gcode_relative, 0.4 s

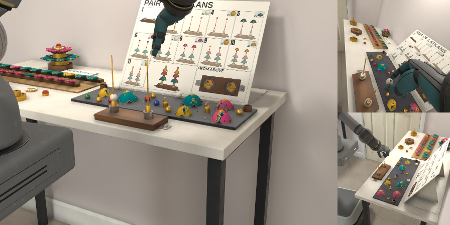R 488 -122 172, -16 26 -95, 89 46 -2, 7, tips 13 24 104, 13 51 106, 5 37 58. Camera -422 -512 344, 89 35 -31, 36 -93 0

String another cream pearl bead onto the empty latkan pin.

G91 G1 X-14.1 Y-2.1 Z2.8 A0.0 B0.0 C0.0 S0.0
